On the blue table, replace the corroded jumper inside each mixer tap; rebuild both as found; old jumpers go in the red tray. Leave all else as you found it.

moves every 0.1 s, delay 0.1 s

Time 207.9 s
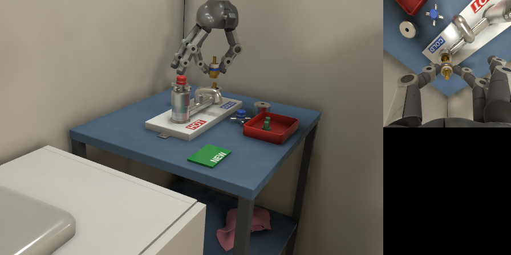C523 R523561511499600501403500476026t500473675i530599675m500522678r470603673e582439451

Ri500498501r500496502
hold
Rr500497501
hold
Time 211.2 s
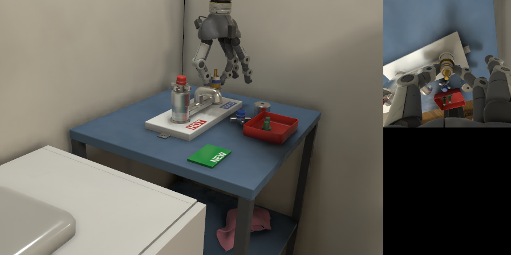C523 R524570511500600500589500545026t500473675i530595676m500522678r470595676e559447436

R500500500501550500500
R500500500500549500500
R500500501500546501500
R500500501500541501500
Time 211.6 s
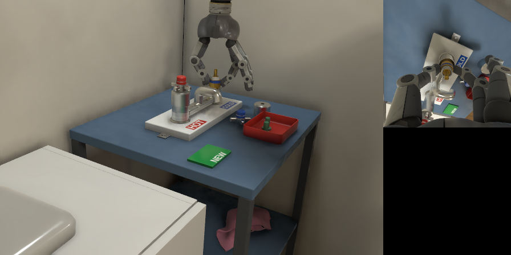C523 R524570511500600500596500472026t500474675i530595676m500523678r470595676e552450430

R501500500500531500500
R501500500500520500500t500507498m500489497
R501501500500509500500t500502499m500496499
Rt500499500m500501500
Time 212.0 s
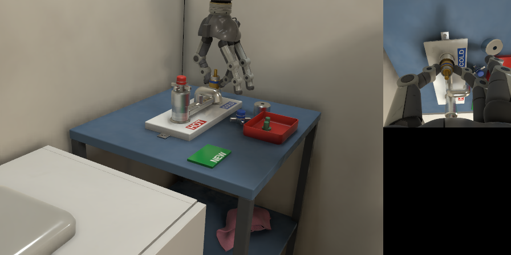C523 R524570511500600500576500435026t500474675i530595676m500523678r470595676e548454427

R501500501500497500500t500498500m500502500
R500500501500493500500t500497500m500503500
R500500500500484500500t500496500m500504500
R501500500500474500500t500497500
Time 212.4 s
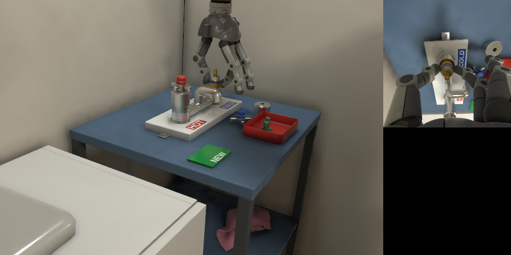C523 R524570511500600500581500442031t500471676i530595676m500526678r470595676e548454427

R501500500500461500500i500511494m500503500r500511494
R500500500500451500500i500517491m500502500r500519489
R500500500500446500500t500499500i500523486r500520488
R500499500500445500500i500516489m500501500r500518488
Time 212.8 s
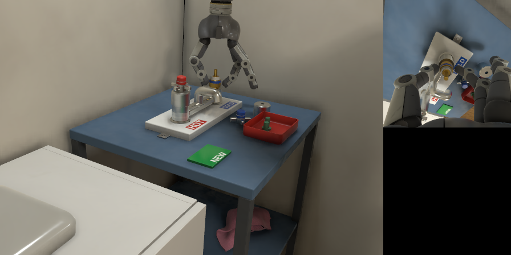C523 R524570511500600500600500501037t500469676i530608670m500529678r470608669e553450431

R500499500500446500500i500510492r500511492
R500499500500446500500i500505496r500508494
R500500500500446500500
R500500500500446500500r500502498
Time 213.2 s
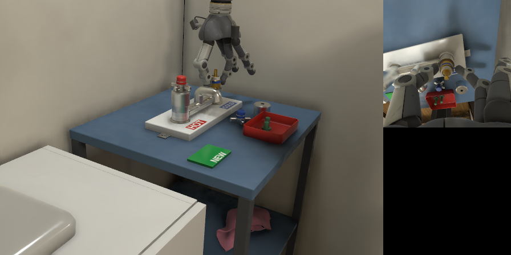C523 R524570511500600501566499575038t500468676i530619662m500530678r470623658e560446437

R500500500500446500500i500505496
R499499500500446500500i500504496r500502498
R500500500500447500500r500504496
R500500500500447500500
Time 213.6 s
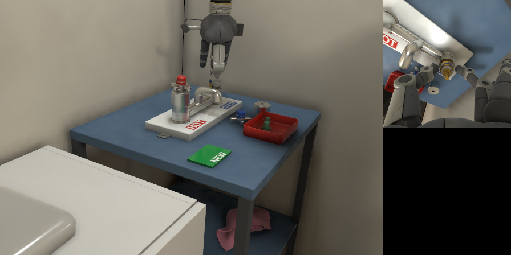C523 R524570511500600501489499599038t500468676i530623658m500530678r470622660e567443442

R500500500500446499500
R500500500500446499500
R500500500500446500500
R500499500500447500500
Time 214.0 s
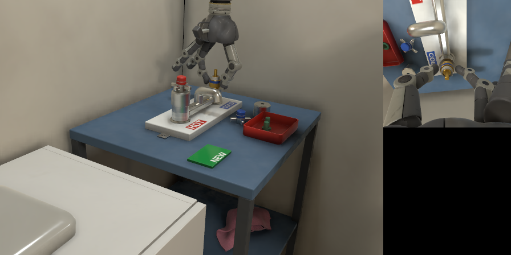C523 R524570511500600501419500559038t500468676i530625657m500530678r470622659e573443448

R500499500500450500500
R500500499499456500500t500504500m500496500r500503497
R500500499499467499500m500495500
R500500500500478500500t500504500m500495500
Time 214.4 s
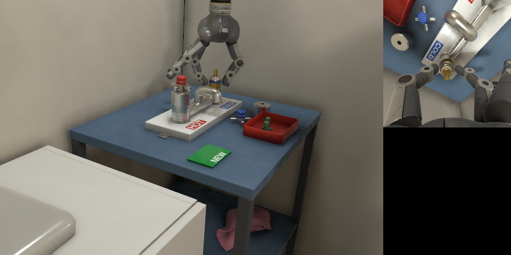C523 R524570511500600500400500492035t500469676i530625657m500528678r470622660e580443453

R499500500500490500500t500504500m500495500
R500500500t500504500m500495500
R500500500500503500500t500501500m500499500
R500500500500507500500t500503499i500498502m500494498r500502498
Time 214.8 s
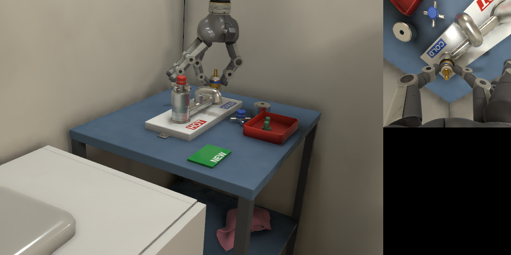C523 R524570511500600500402500478029t500472676i530625657m500524679r470621660e581443454

R500501500500516500500t500507498i500493506m500488496r500498501
R500501500500526500500t500509497i500493506m500485494r500494504
R500500500500539500500t500509497i500492506r500493505
R500500500500550500500t500510497i500492506m500485495r500495503
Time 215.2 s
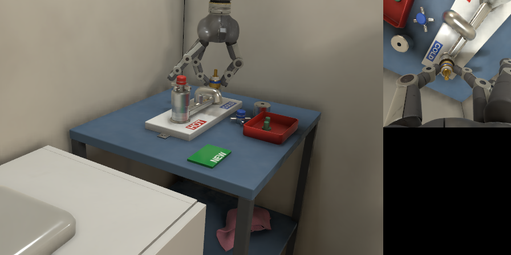C523 R524570511500600500400500509027t500473676i530619662m500523678r470613667e579443452

R501500500500554500500i500492506r500498501
R501500500500554500500i500492505r500501499
R501500500500554500500i500492505r500503498
R500500500500554500500i500492505
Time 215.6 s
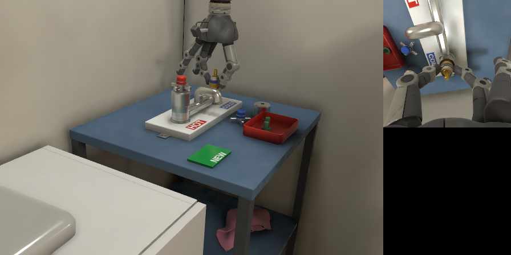C523 R524570511500600500438500579026t500473675i530609669m500523678r470604673e573443448

R501500500501554500500i500492505
R501500500501554500500i500492505
R501500500500554500500
R501500500500554500500
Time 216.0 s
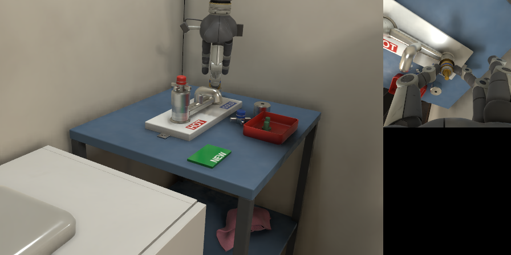C523 R524570511500600501517499599026t500473675i530600675m500523678r470605672e567444442

R501500500500554500500
R501500500500554501500
R501500500500554501500
R500500500500554500500
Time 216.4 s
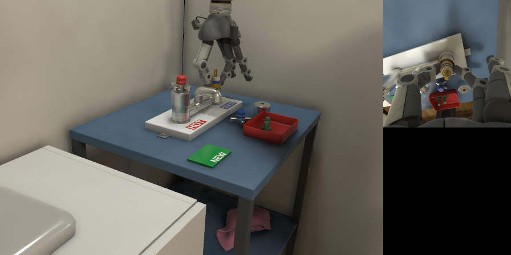C523 R524570511500600500584500554026t500473676i530598676m500523678r470605672e560446437

R500500500500554499500
R500500500500554500500
R500500500500550500500
R500500500500544500500
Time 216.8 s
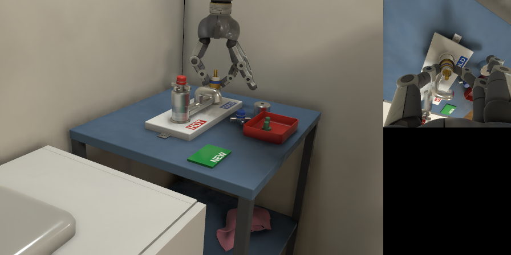C523 R524570511500600500597500475026t500473676i530598676m500523678r470605672e553450431

R500500500500534500500
R500500500500523500500
R500500500500511500500
hold
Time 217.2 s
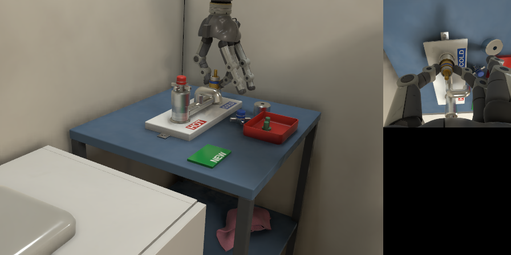C523 R524570511500600500577500437026t500473676i530598676m500523678r470605672e548454427

hold
Rt500507498i500500499m500489497r500502499
R500500500501498500500t500502499i500500499m500496499r500501499
R500500500501496500500t500499500i500501500m500501500r500501500
R500500500500494500500t500498500i500501500m500502500
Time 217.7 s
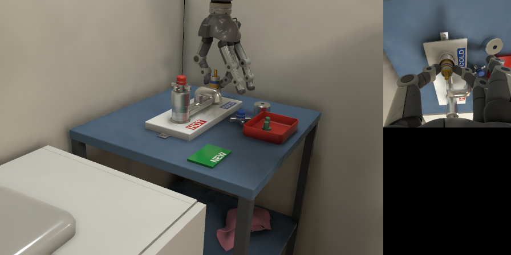C523 R524570511500600501576500435027t500473676i530597675m500524678r470605672e548454427

R501500500500485500500t500497500m500503500r500499501
R501500500500474500500t500496500m500504500r500499501
R500500500500461500500i500501499m500504500r500501499
R500500501500450500500t500498500i500510494r500507495
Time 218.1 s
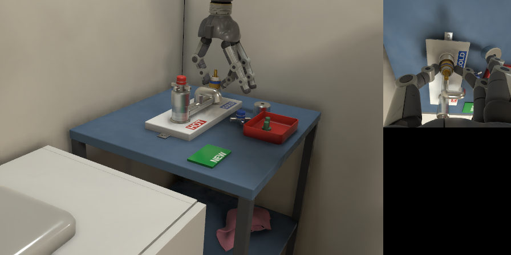C523 R524570511500600501589500455033t500470676i530598675m500527678r470605672e550452428

R500500500500446500500i500516490r500512492
R500499500500446500500i500516490r500511492
R500499500500446499500i500516489m500501500r500515489
R500499500500446499500i500512491
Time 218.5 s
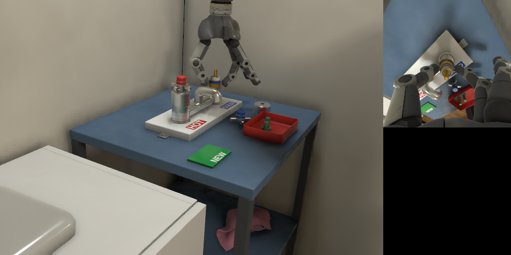C523 R524570511500600501595500532038t500468676i530612667m500529678r470611669e557447434

R500500500500446500500i500508493r500509493
R500500500499446500500r500505496
R500500500500446500500i500502498r500505496
R499500500500446500500r500505496
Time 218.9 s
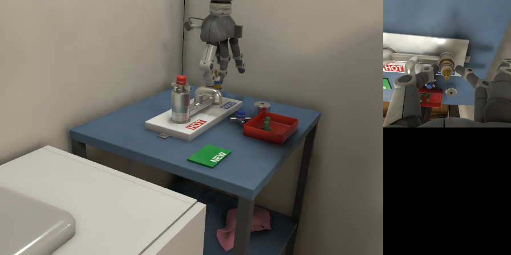C523 R524570511500600501540499592039t500468676i530621660m500530678r470620661e564444440

R500499500500446500500i500503497
R500500500500447500500i500505496
R500500500500446499500
R500500500500446499500i500504496
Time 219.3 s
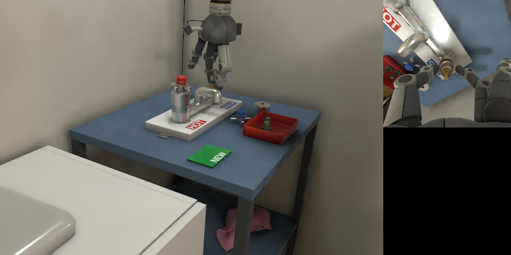C523 R524570511500600501459499591039t500468676i530621660m500530678r470624658e571443445

R500500500499446500500i500501499
R500500500499447500500
R500500500500451500500
R500500499500456500500t500504500m500495500
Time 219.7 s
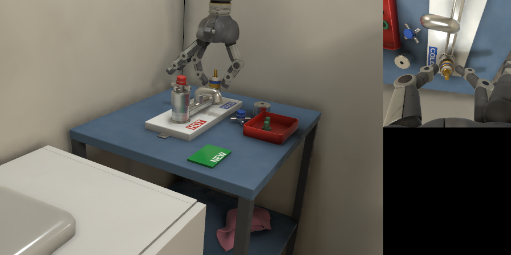C523 R524570511500600500409500541039t500468676i530625657m500530678r470625657e577443451

R500500499500467500500t500505500m500494500
R500500500500478500500
R500500500500490500500t500505500m500494500
Rt500499500m500494500
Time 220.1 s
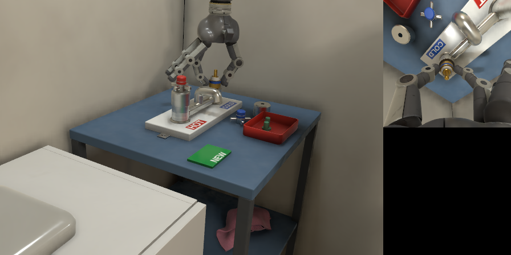C523 R524570511500600500402500480030t500472676i530625657m500525678r470625657e581443454

R500500500500503500500t500502500m500497499
R500500500500507500500t500505498i500496503m500492496r500497503
R501500500500516500500t500510497i500493506m500487495r500493506
R500500500500526500500t500510497i500493506m500485495r500493506
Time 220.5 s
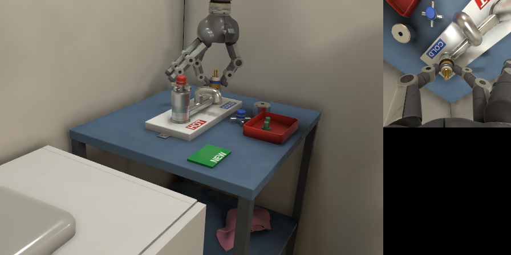C523 R524570511500600500402500482028t500472676i530624658m500524678r470624657e581443454

R500500500500539500500i500492506r500492506
R500500500500549500500t500509497i500492506r500492506
R500500500500554500500i500492506r500492506
R500499500500555500500i500492505r500492505
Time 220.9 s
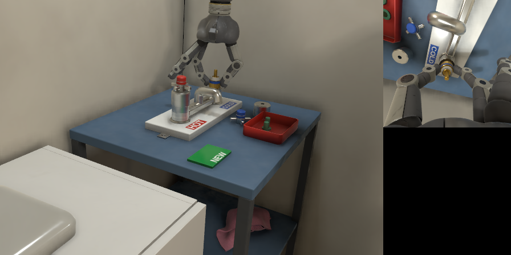C523 R524570511500600500407500537026t500473676i530614665m500523678r470615665e576443450

R501499500500554500500i500492505r500492505
R501500500500554500500i500492505r500493504
R501500500500554500500i500492505r500492504
R500500500500554500500
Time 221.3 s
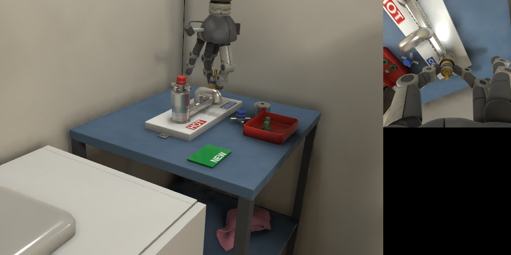C523 R524570511500600500466500594026t500473675i530605671m500523678r470605671e570443445

R501500500500554500500r500494503
R501499500500554500500r500494503
R501500500500554500500
R500500500500554500500
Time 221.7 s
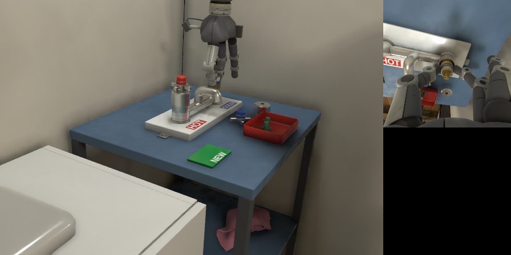C523 R524570511500600500546500589026t500473675i530599675m500523678r470598675e563445440

R501500500500554500500
R500500500500554500500
R500500500500554500500
R500500500501553500500
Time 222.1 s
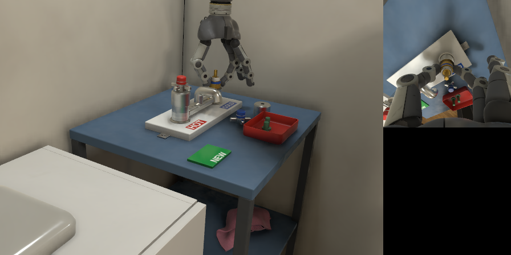C523 R524570511500600500597500525026t500473675i530599675m500523678r470595676e556448434

R500500500501550500500
R500500500500544500500
R500500500500533501500
R500500500500522501500t500507498m500489497
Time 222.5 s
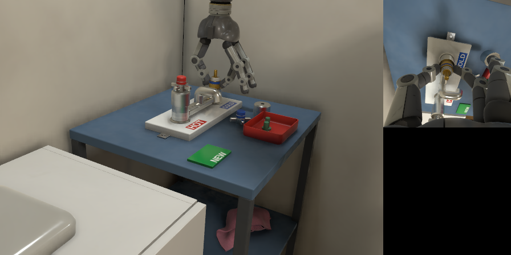C523 R524570511500600500588500452026t500473675i530599675m500523678r470595676e550453428

R500500500500511500500t500502499m500496499
R500500500500502500500t500499500m500501500
R501500500500497500500t500498500m500502500
R501500500500493500500t500497500m500503500
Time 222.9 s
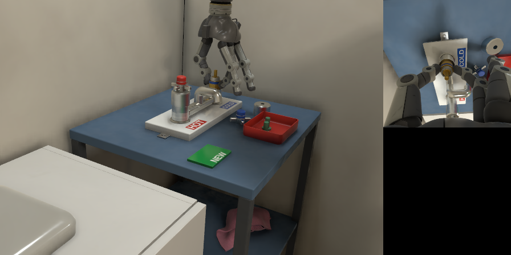C523 R524570511500600500576500435028t500473675i530599675m500524678r470595676e548454427

R500500500500484500500t500496500m500504500
R500500500500474500500t500496500
R500499500500461500500t500498500i500510494m500503500r500512494
R500499500500450500500i500518489m500502500r500517491
